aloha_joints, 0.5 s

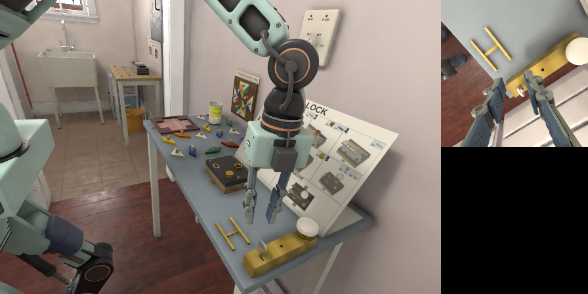R joints 1 42 -31 92 26 53 62, 527 -209 115, 0 0 -100, 97 -24 0, 33. Torso joints 347. Base. Camera 308 -491 429, 34 82 -46, 94 -34 9
[0.015, 0.740, -0.549, 1.606, 0.453, 0.924, 1.085, 0.24, 0.347, 0.000, 0.000, 0.000]

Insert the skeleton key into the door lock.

[0.168, 0.748, -0.460, 1.549, 0.382, 0.927, 0.674, 0.24, 0.347, 0.000, 0.000, 0.000]
